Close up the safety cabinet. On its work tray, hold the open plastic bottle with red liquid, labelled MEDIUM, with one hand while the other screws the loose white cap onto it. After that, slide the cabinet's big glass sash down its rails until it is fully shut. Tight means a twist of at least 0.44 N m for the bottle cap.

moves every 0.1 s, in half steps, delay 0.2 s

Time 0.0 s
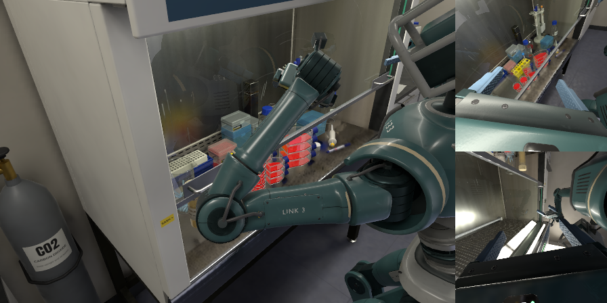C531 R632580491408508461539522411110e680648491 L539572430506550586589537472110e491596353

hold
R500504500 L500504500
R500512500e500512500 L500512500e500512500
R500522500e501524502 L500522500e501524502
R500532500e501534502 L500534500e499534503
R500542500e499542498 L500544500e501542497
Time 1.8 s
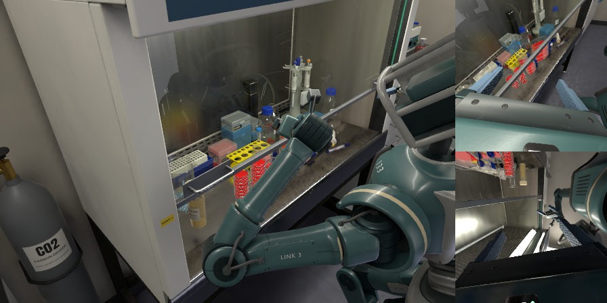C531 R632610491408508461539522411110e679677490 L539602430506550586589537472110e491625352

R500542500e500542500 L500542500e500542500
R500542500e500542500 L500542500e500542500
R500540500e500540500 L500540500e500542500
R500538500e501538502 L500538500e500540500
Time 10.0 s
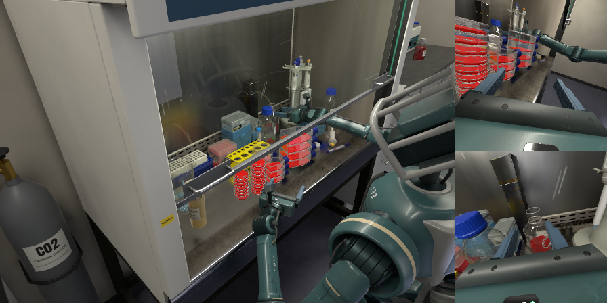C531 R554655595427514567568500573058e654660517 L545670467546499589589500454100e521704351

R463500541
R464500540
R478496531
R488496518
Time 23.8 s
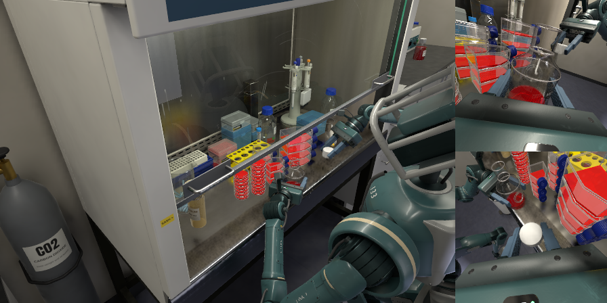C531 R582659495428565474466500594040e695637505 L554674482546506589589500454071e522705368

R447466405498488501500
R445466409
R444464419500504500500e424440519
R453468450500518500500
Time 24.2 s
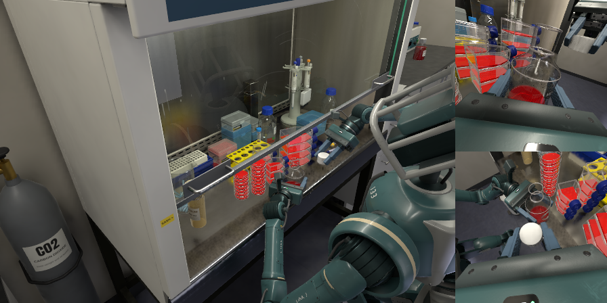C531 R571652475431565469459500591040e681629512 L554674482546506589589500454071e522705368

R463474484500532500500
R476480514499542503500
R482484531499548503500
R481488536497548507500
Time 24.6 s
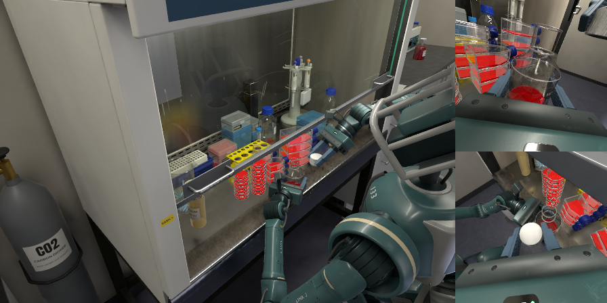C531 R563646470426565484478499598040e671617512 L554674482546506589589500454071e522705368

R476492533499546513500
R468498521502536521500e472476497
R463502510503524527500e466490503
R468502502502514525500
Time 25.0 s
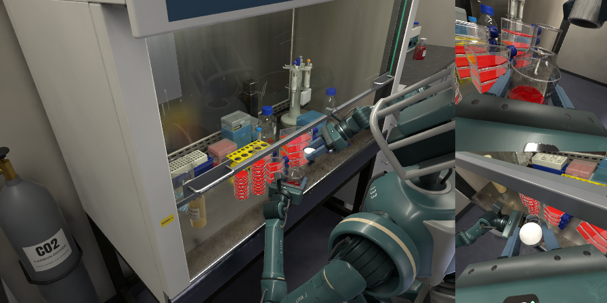C531 R558645476419558509510499599040e666611511 L554674482546506589589500454071e522705368

R475500502502510521500
R484500501503506515500
R490500499501504509500
R496500501501502504500
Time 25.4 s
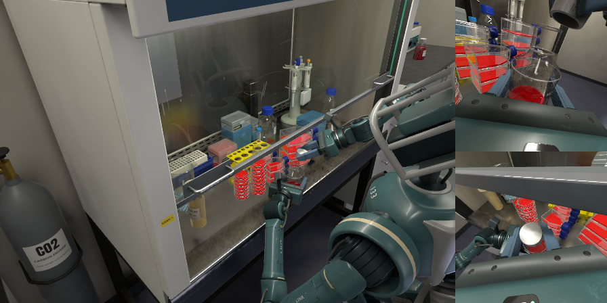C531 R553645476412545516518500598040e661612512 L554674482546506589589500454071e522705368

hold
hold
R494508502
R487514506
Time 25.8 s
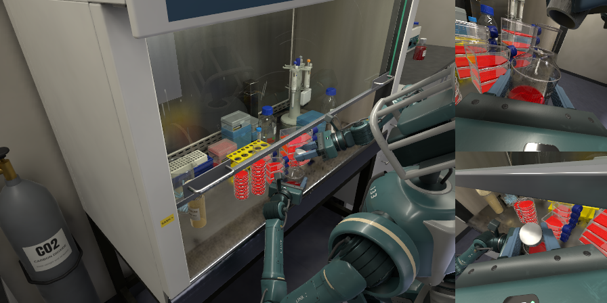C531 R552645476411543517519500598040e659614513 L554674482546506589589500454071e522705368

R486514507
R489508505499498498500
R491504501499496498500
R492504503500494500500
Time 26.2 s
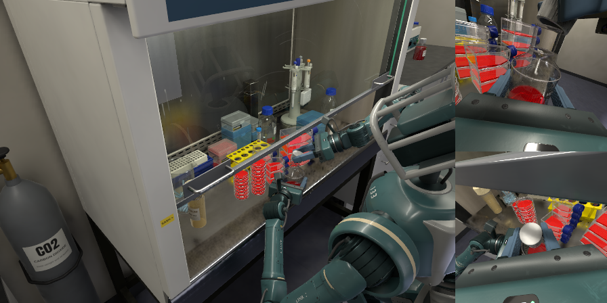C531 R549647478411543517519500598040e657615514 L554674482546506589589500454071e522705368

R494504502500494500500
R496504501502494499500
R496504498501492497500
R498502497501492497500
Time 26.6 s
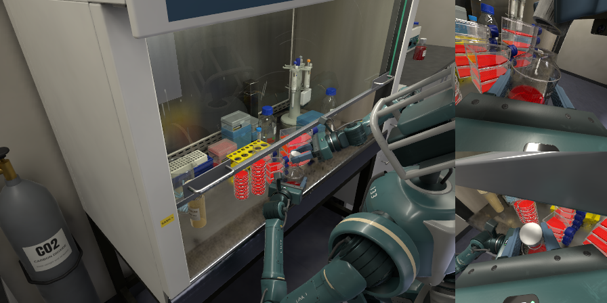C531 R548648477411544513514500599040e657616514 L554674482546506589589499454071e522705368

R498502497500494493500
R496502498500494488500
R496502498498494482500
R497500499498494479500e493464486
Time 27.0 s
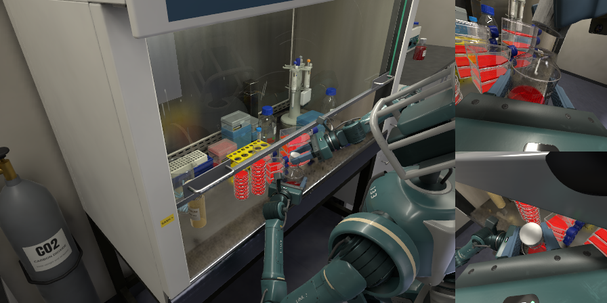C531 R548649477413549508509500600040e658614513 L553674482546506589589499454071e522705368

R498502501498496479500
R498504501500498481500
R501506502499498484500
R501508502501500490500
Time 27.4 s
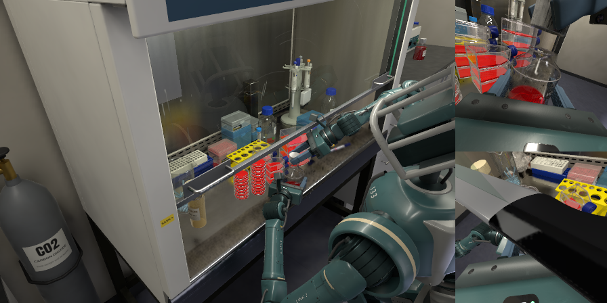C531 R547649477421562504506500600040e656608511 L554674482546506589589500454071e522705368

hold
hold
hold
R500506500
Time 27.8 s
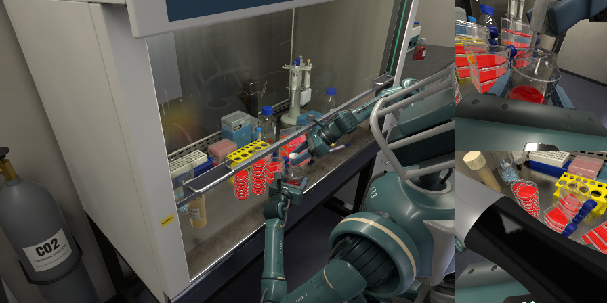C531 R548650477424564505506499600040e655607510 L554674482546506589589500454071e522705368

R500512500
R500516500499500498500
R502514499
R502508499
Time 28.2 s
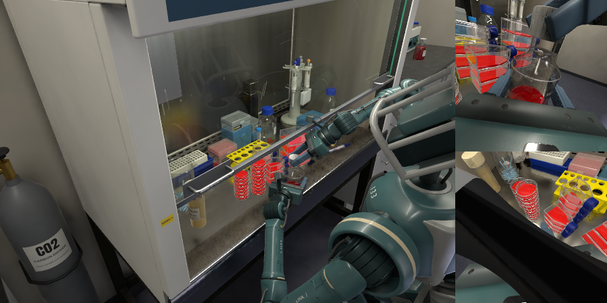C531 R548652477424565504506500600040e654608511 L554674482546506589589500454071e522705368

R500504500
R501502502500506500500
R499502503500514500500
R501502504500524500500
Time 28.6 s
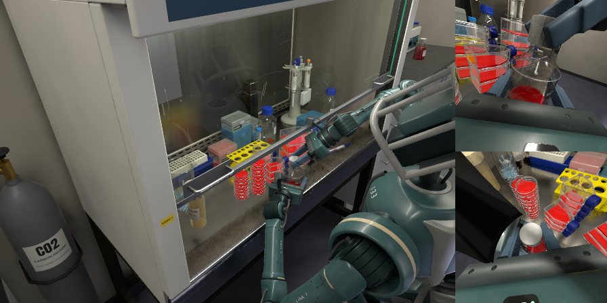C531 R548653477424565505507500600040e654608511 L554674482546506588589500454071e522705368

R501502504500536500500e465470483
R502502506502546499500
R503502505502550499500
R503502505500552500500
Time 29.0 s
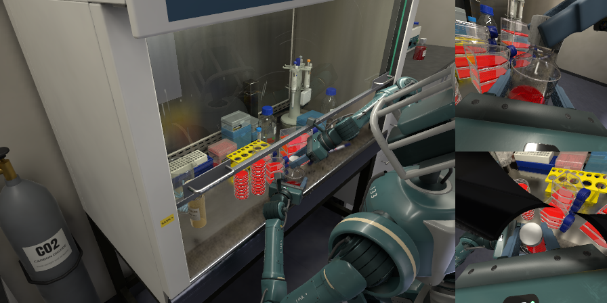C531 R548653478428565523531500595040e647603508 L554674482546506589589500454071e522705368

R503502505500554500500e430462460
R503502505502552499500
R505502504502552499500
R505502504502552499500
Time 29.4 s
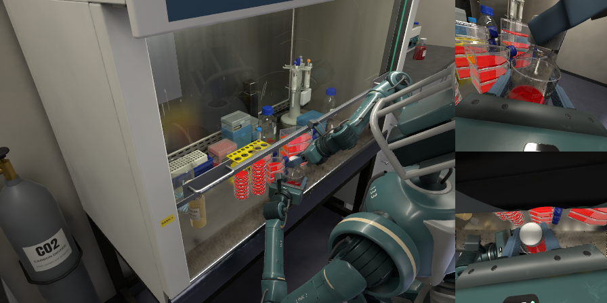C531 R548653479442565548564500577040e633595500 L554674482546505589589500454071e522705368

R505502504502552499500e437478451
R507502503501552502500
R507502503501552502500
R506502501502552499500
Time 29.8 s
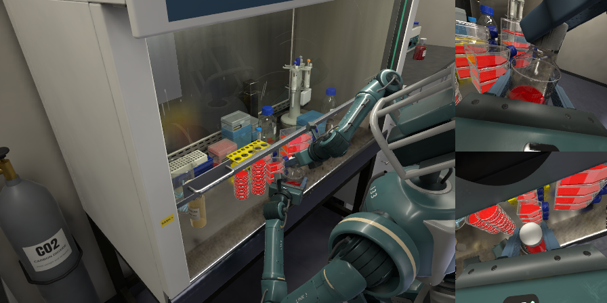C531 R549654479464565567588500547040e620591491 L554674482546506589589500454071e522705368

R506502501502552499500
R507502500500548500500e459504463
R507502500500542500500e468496459
R504502499502530499500e478490462
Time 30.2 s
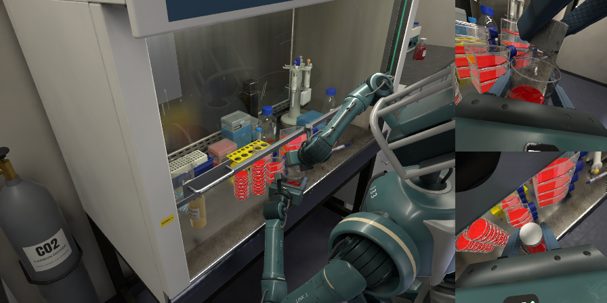C531 R550654480491565575599500512040e610592483 L554674482546506589589500454071e522705368

R503502501502518499514e487490473
R503502501500510500500
hold
hold
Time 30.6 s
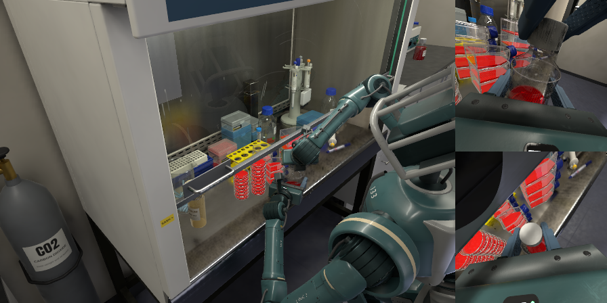C531 R551654480504565576600500496050e607590477 L554674482546506589589500454071e522705368

R500500500500498500500
R498498497500490500500
R497496495500480500500
R495498496500462500500
